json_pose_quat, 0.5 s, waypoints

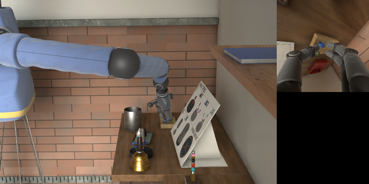R 835 84 58, 18 51 -84, -28 84 46, 21, tips 0 -23 176, 15 21 178, -15 21 178. Base. Camera 496 -1908 721, 10 96 -25, 99 -10 -1
{"arm": {"position": [0.835, 0.084, 0.058], "rotation": [0.124, -0.112, 0.952, 0.256], "gripper": 0.021, "thumb": [0.000, -0.023, 0.176], "index": [0.015, 0.021, 0.178], "middle": [-0.015, 0.021, 0.178]}, "base": [0.000, 0.000, 0.000]}

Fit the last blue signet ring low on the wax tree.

{"arm": {"position": [0.835, 0.084, 0.054], "rotation": [0.126, -0.108, 0.953, 0.255], "gripper": 0.012, "thumb": [0.000, -0.018, 0.176], "index": [0.015, 0.016, 0.178], "middle": [-0.015, 0.016, 0.178]}, "base": [0.000, 0.000, 0.001]}
